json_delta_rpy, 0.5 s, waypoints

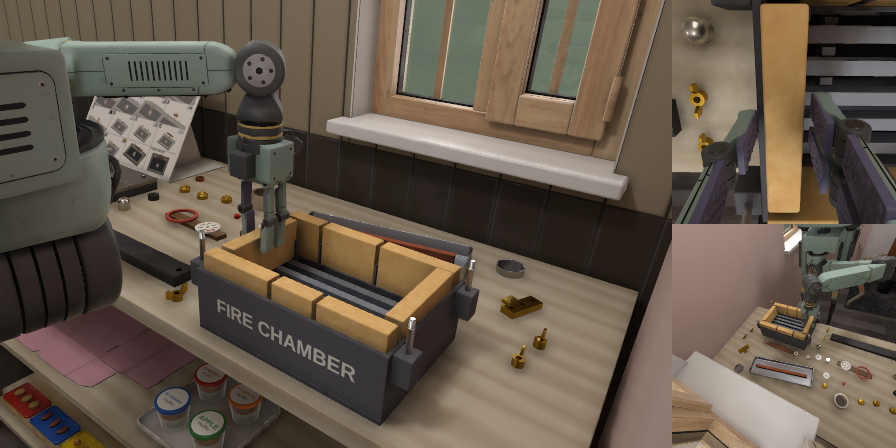R 589 84 122, 0 0 -100, 0 -100 0, 37. Base. Camera 57 -407 463, 76 51 -41, 57 -82 6

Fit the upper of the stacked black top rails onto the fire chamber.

{"arm": {"position": {"x": 0.0, "y": 0.0, "z": 50.0}, "rotation": {"roll": -0.1, "pitch": -0.7, "yaw": 0.1}}, "base": {"forward": 0.0, "left": 0.1, "turn_left": 0.0}}
